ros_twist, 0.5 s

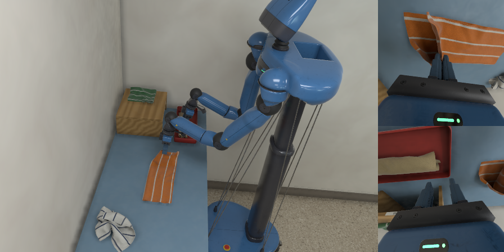R 443 -259 983, 26 0 -97, -9 100 -2, 42. L 542 -7 942, 10 14 -98, 6 99 15, 7. Base. Camera 471 1508 2245, -3 -81 -59, -100 -3 9

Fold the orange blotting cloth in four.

right_twist: {linear: {x: 0.000, y: 0.000, z: 0.000}, angular: {x: 0.00, y: 0.00, z: 0.00}}
right_gripper: {position: 0.042}
left_twist: {linear: {x: 0.004, y: 0.089, z: 0.039}, angular: {x: -0.22, y: -0.05, z: 0.00}}
left_gripper: {position: 0.005}
cmd_vel: {linear: {x: 0.000, y: 0.000}, angular: {z: 0.000}}
